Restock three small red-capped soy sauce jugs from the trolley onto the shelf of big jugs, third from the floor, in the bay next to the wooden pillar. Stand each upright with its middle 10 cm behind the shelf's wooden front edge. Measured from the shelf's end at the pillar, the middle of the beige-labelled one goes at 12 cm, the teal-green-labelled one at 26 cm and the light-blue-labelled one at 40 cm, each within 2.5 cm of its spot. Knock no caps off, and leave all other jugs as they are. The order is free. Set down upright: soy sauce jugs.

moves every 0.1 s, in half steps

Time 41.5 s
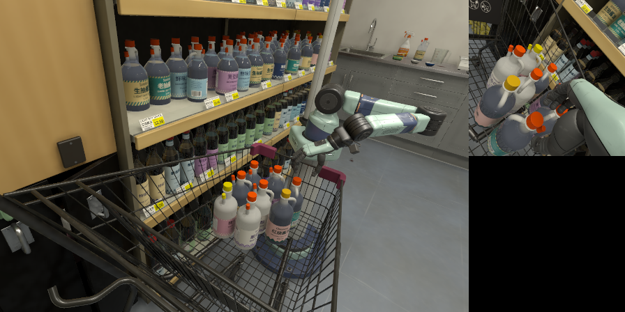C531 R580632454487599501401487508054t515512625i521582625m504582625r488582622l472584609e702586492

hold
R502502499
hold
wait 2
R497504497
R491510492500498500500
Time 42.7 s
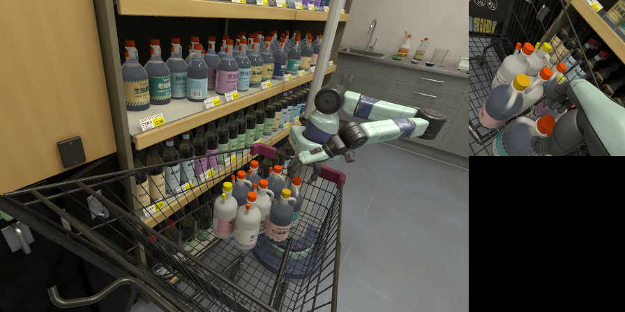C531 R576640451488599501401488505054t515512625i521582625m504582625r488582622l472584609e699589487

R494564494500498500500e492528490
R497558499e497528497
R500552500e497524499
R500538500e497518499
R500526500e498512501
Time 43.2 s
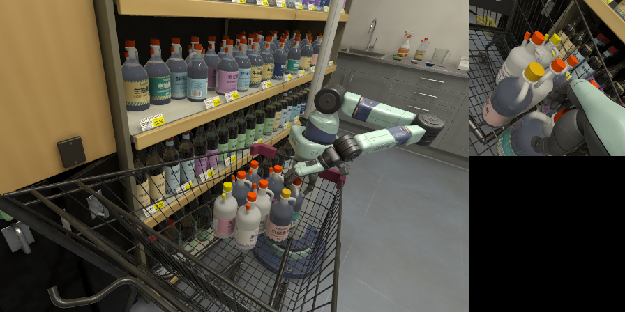C531 R575652450488599501401488505054t515512625i521582625m504582625r488582622l472584609e698594486

hold
hold
hold
hold
Rt500505500i500495500m500495500r500495500l500495500
hold
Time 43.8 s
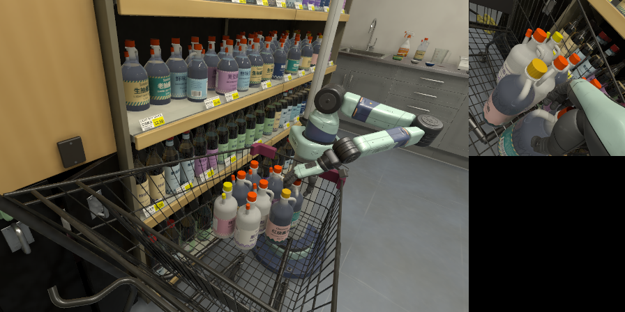C531 R575653450488599501401488505052t515513625i521580625m504581625r488581622l472583609e698595486

Rt500505500i500495500m500495500r500495500l500495500
Rt500504500i500495500m500495500r500495500l500495500
Rt500504500i500495500m500495500r500495500l500495500
Rt500504500i500495500m500495500r500495500l500495500
Rt500504500i500495500m500495500r500495500l500495500
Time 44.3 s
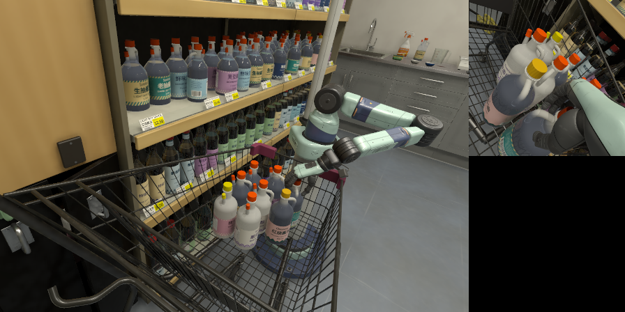C531 R575653450488599501401488505037t515520625i521572625m504572625r488572622l472574609e698595486

Rt500505500i500495500m500495500r500495500l500495500
Rt500505500i500495500m500495500r500495500l500495500
Rt500505500i500495500m500495500r500500499l500495500
Rt499505500i500495500m499500500r500501500l500495500
Rt499505500i500495500m500501500r500501500l500495500
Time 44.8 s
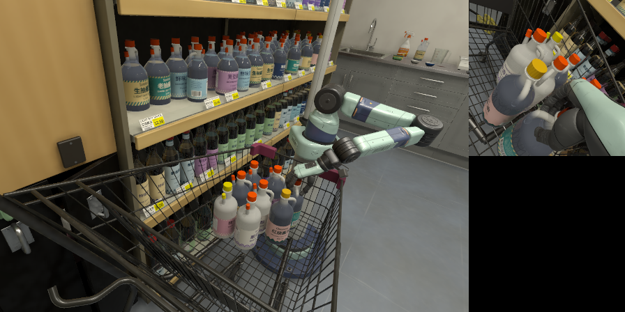C531 R575653450488599501401488504023t515527625i521564625m504567626r487570621l472566609e698595486

Rt500505500i500495500l500495500
Rt500505500i500495500l500495500
Rt500505500i500495500l501495500
Rt500505500i500495500l501494500
Rt500505500i500494500l500495500
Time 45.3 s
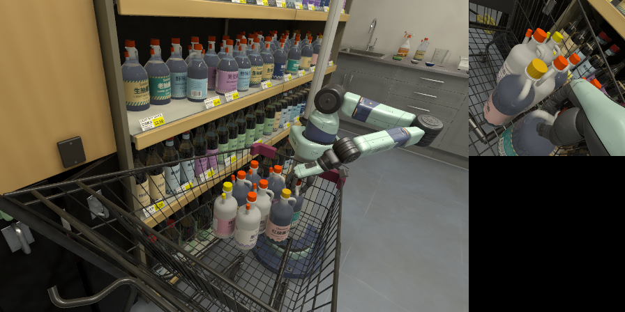C531 R575653450488599501401488505012t515535625i521556626m504568626r487570622l473558609e698595486

Rt500505500i500497500l500495500
Rt500505500i500500499l500501500
Rt500505499i500498499m500499499l500500499
Rt501512495i499491497m500496498r500498500
Rt502521491i499485495m500494498r500497499
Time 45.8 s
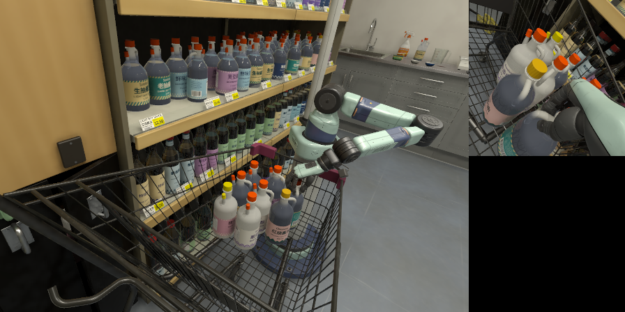C531 R575653450488599501401488505005t516541624i521555626m504567625r487569622l473556609e698594486

Rt502522490i499484494m500494498r500497499l500499500
Rt501516493i499488495m500496499
hold
Ri498488495l500499500
hold
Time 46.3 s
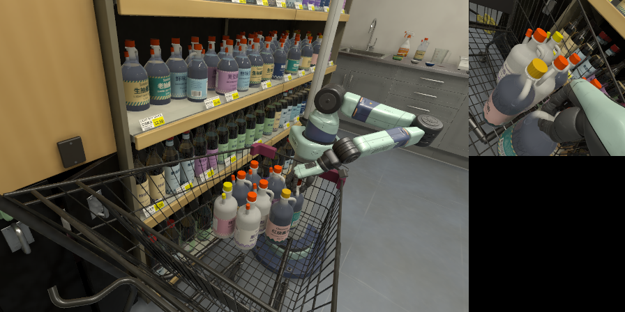C531 R575654450488599501401488504002t516542623i521553625m504565624r487568621l473556609e698595486

hold
hold
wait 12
Rt500515494l499499500
hold
hold
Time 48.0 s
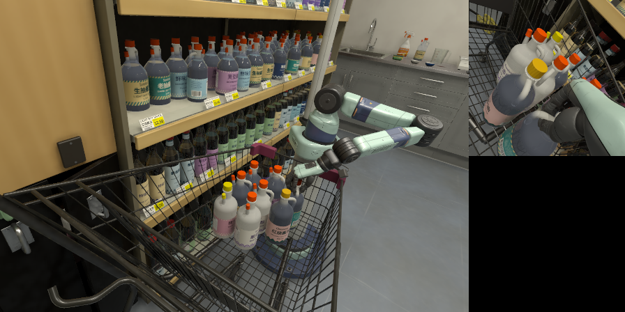C531 R575654450488599501401488505002t516542623i520553625m504564624r487568621l472555609e698595486

hold
R501496502
R502494506
R503488510
R504478511t500517493i500487495
R504464511t500519492i499486494m500496499
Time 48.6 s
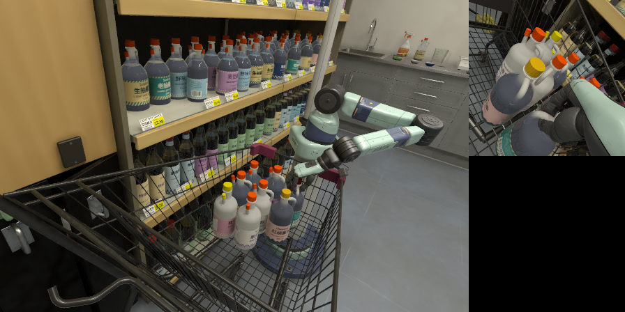C531 R576653451488599501401488505002t516541624i521553626m504565625r487568621l472555609e698594487

R504446511t501522490i499485493m500495498r500498500e507474508
R502432512t500523489i498484493l501500499e507468508
R502410512l502500499e507466508
R503394510503502501500r501497500l502499499e507464508
R504382505504504505500
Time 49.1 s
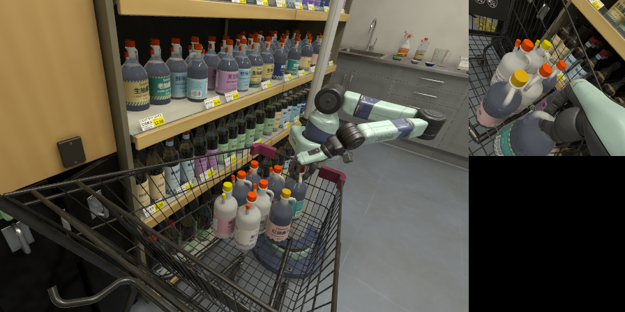C531 R576639453488599500401488505001t514542623i517553625m504563624r487567621l470556609e700588489

R503372503504508507500i503483493l504498499
R502364499504510511500e504484505
R502358499505512515500m500498500r500496499
R503356497508516518500
R503352497509518520500e493510483
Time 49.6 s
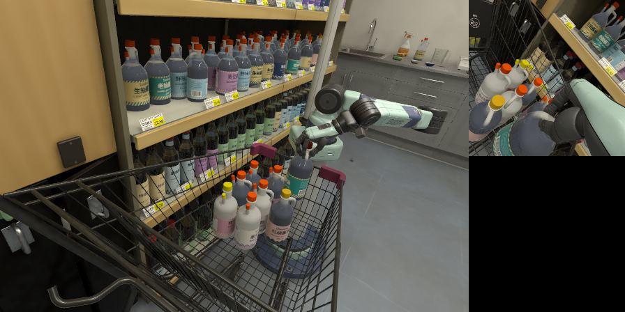C531 R576612454480598504403480511001t515541623i517553625m504562624r487566622l470556609e701584490

R501352497509520522500e485510473
R494356500510520524500
R480364504510520524500i503482492l505499500
R465374507509520522500
R447388513509520522500
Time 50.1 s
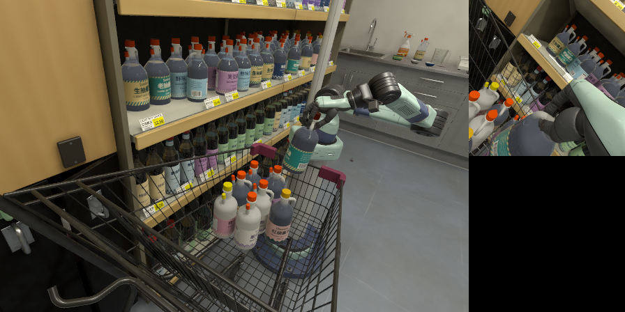C531 R573584454466593513410464523001t515542623i517553625m504562624r487566622l471556609e696584482

R430400516509518520500e446486425
R412412520509516520500t501522490m500498498l504498499e436484420
R394424524508516518500
R381432530507516517500i503480491m500499499
R374438532507514517500
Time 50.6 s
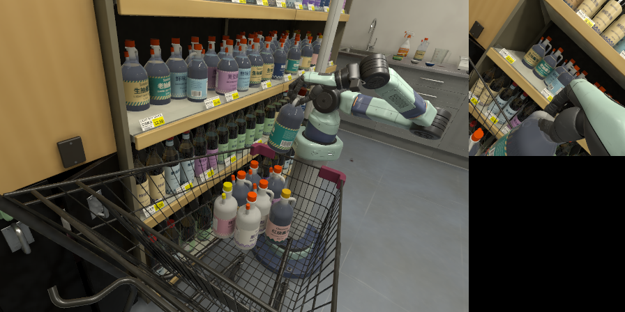C531 R555567459457587523418452532000t516542623i517554626m504560623r487565621l471555609e683579466

R372440533507514517500
R370440534508512518500t498521490i500482492e395476423
R369440532506514519500
R369440532506514519500i498485494l504499499
R369440532506514517500t495522490i494490495
